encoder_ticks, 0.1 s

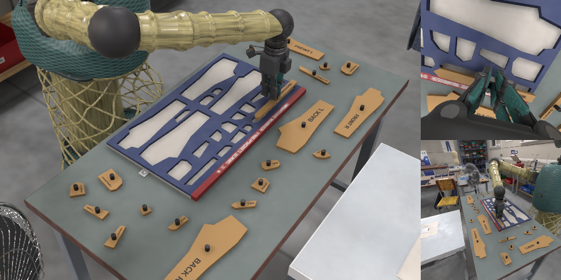R joints 114 25 65 103 -71 -72 -107, 707 16 46, 0 0 -100, 4 100 0, 11. Torso joints 490. Base. Camera 1214 -1047 996, -40 58 -71, 83 56 -1
3346,2327,2790,3220,1239,1228,832,11,490,0,0,2048

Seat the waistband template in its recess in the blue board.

3345,2328,2788,3224,1237,1232,835,0,490,0,0,2048
